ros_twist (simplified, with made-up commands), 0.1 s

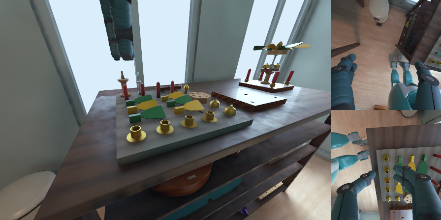R 364 -109 185, -1 -1 -100, 97 -23 0, 39, tips 0 -32 146, 12 25 147, -12 25 147. L 472 243 299, 0 0 -100, 0 -100 0, 126, tips 0 75 145, 12 -74 147, -12 -74 147. Base. Head -35 25. Camera 175 -53 170, 74 -52 -42, -57 -82 0

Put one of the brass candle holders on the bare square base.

right_twist: {linear: {x: 0.000, y: 0.000, z: -0.240}, angular: {x: 0.00, y: 0.00, z: 0.00}}
right_gripper: {position: 0.030}
right_thumb: {thumb_x: 0.000, thumb_y: 0.000, thumb_z: 0.000}
right_index: {index_x: 0.000, index_y: 0.000, index_z: 0.000}
right_middle: {middle_x: 0.000, middle_y: 0.000, middle_z: 0.000}
left_twist: {linear: {x: 0.000, y: 0.000, z: 0.000}, angular: {x: 0.00, y: 0.00, z: 0.00}}
left_gripper: {position: 0.126}
left_thumb: {thumb_x: 0.000, thumb_y: 0.000, thumb_z: 0.000}
left_index: {index_x: 0.000, index_y: 0.000, index_z: 0.000}
left_middle: {middle_x: 0.000, middle_y: 0.000, middle_z: 0.000}
cmd_vel: {linear: {x: 0.000, y: 0.000}, angular: {z: 0.00}}
head: {pan: 0.00, tilt: 0.00}
